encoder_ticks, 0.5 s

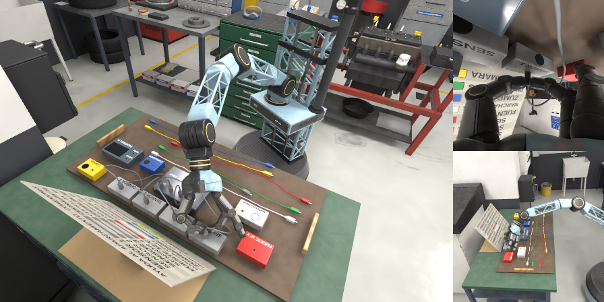R joints -9 57 49 53 -18 43 -118, 907 586 61, 29 65 -71, -90 44 4, 5, tips 0 -16 157, 30 95 177, 0 12 160, -30 96 176. Torso joints 241. Base. Camera 1082 889 704, -44 -58 -68, -83 56 5
1950,2701,2604,2647,1840,2532,706,5,0,-16,157,30,95,177,0,12,160,-30,96,176,241,0,0,2048

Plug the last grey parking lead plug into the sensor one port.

1949,2701,2603,2646,1840,2532,706,7,0,-17,157,30,94,177,0,13,160,-30,97,176,240,0,0,2048
